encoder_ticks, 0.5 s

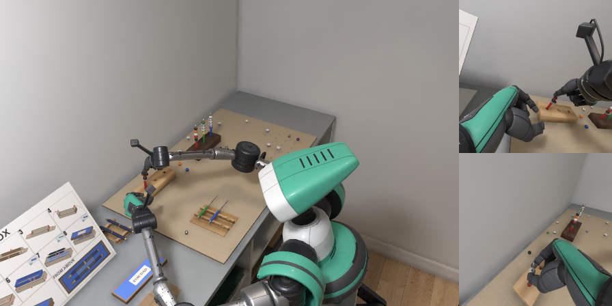R joints 118 11 -81 58 45 -103 128, 743 -111 134, 53 9 -85, 17 -99 0, 3, tips 15 33 124, 16 57 126, 7 44 64, -10 43 57, -22 41 52. L joints 100 45 -72 94 86 -34 67, 667 15 127, 4 -87 -50, -100 0 -9, 11, tips 15 -28 125, 15 -66 125, 6 -43 74, -10 -41 66, -22 -39 60. Torso joints 122. Base. Camera 10 905 1092, 29 -76 -58, -93 -36 1
3394,2170,1125,2712,2555,876,3499,3,15,33,124,16,57,126,7,44,64,-10,43,57,-22,41,52,3190,2560,1233,3119,3022,1661,2816,11,15,-28,125,15,-66,125,6,-43,74,-10,-41,66,-22,-39,60,122,0,0,2048

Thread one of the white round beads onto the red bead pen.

3391,2171,1125,2714,2554,877,3501,0,14,33,124,16,56,126,7,44,65,-10,43,57,-21,40,53,3190,2560,1233,3119,3023,1661,2815,12,15,-28,125,15,-66,125,6,-43,74,-10,-41,66,-21,-39,59,122,0,0,2048
